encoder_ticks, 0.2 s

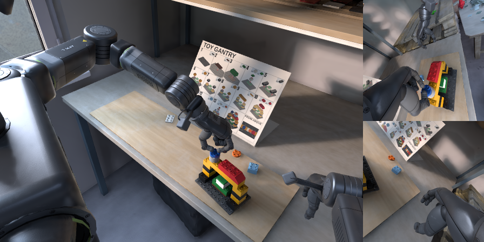R joints 73 44 -85 80 77 -44 4, 582 -205 89, 0 0 -100, 83 55 0, 54, tips 14 12 124, 23 80 125, 6 81 125, -10 40 66, -21 39 59. L joints 88 38 -101 109 60 -48 40, 462 52 142, 0 0 -100, -73 68 0, 1, tips 18 -35 106, 19 -58 108, 6 -44 74, -10 -41 66, -22 -39 59. Torso joints 351. Base. Camera 73 -343 705, 43 64 -63, 83 -56 0
2880,2547,1076,2958,2919,1551,2094,54,14,12,124,23,80,125,6,81,125,-10,40,66,-21,39,59,3051,2482,899,3293,2735,1502,2506,1,18,-35,106,19,-58,108,6,-44,74,-10,-41,66,-22,-39,59,351,0,0,2048

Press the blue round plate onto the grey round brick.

2880,2547,1077,2957,2919,1551,2094,54,15,12,124,23,81,125,6,81,125,-10,40,66,-21,39,60,3044,2482,898,3288,2732,1508,2503,0,18,-36,106,19,-57,108,6,-44,75,-10,-40,66,-21,-39,59,351,0,0,2048
